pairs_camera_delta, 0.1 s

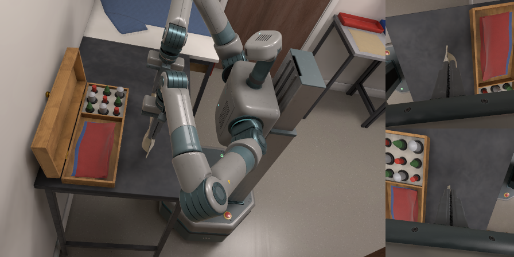R -145 -153 1234, -33 59 74, 94 19 27, 2. L -141 21 1096, -33 59 74, -94 -19 -27, 2. Base. Camera 1054, 23 -61 -76

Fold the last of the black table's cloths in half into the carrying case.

R: position x=-3 y=+29 z=-25 rotation rx=-0.3 ry=-1.0 rz=+0.7 grip=-1 | L: position x=-3 y=+29 z=-24 rotation rx=-0.3 ry=-0.9 rz=+0.7 grip=-1 | base forward=+0 left=+0 turn_left=+0.0
